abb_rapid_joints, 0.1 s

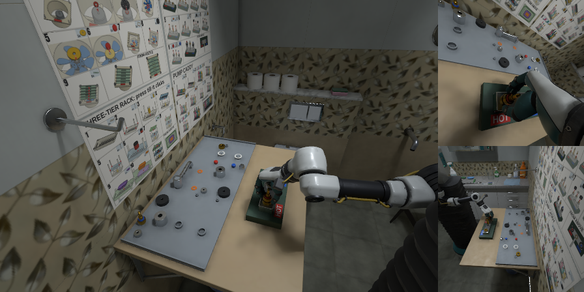R joints -5 7 101 -20 -70 50, 397 -340 85, 1 0 -100, 71 -71 0, 31, tips 15 23 124, 24 68 126, 6 70 125, -10 43 57, -22 41 52. Torso joints 448. Base. Camera 497 196 638, 9 -83 -55, -100 -8 -3
MoveAbsJ [-5.5,7.4,101.5,-20.3,-70.4,50.0], vmax, fine, tool0;
g_MoveTo 30.9;
Set_thumb [15.0,23.0,124.2];
Set_index [24.1,68.4,125.5];
Set_middle [5.8,69.6,125.3];
Set_ring [-9.7,43.0,57.1];
Set_little [-22.1,41.4,52.1];
Set_torso [447.7];
Set_base [0.0,0.0,0.0];

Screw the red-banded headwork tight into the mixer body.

MoveAbsJ [-9.6,15.7,106.0,-1.3,-62.3,28.9], vmax, fine, tool0;
g_MoveTo 31.7;
Set_thumb [15.2,22.3,124.2];
Set_index [24.0,70.2,125.3];
Set_middle [5.8,70.0,125.3];
Set_ring [-9.7,40.9,60.2];
Set_little [-21.6,40.4,54.8];
Set_base [0.0,-0.1,0.0];
